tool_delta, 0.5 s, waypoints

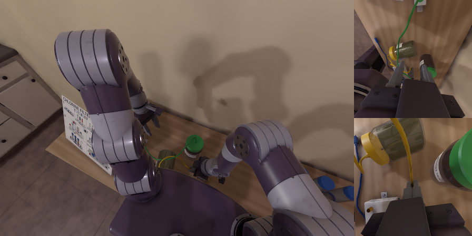R 79 752 216, -42 89 20, 38 -3 93, 5. L -110 571 346, 23 96 -18, 63 -1 77, 44. Base. Camera 830, 0 81 58, 100 0 0

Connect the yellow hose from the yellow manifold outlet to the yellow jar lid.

R546500492499507506499 L471481535491479478500
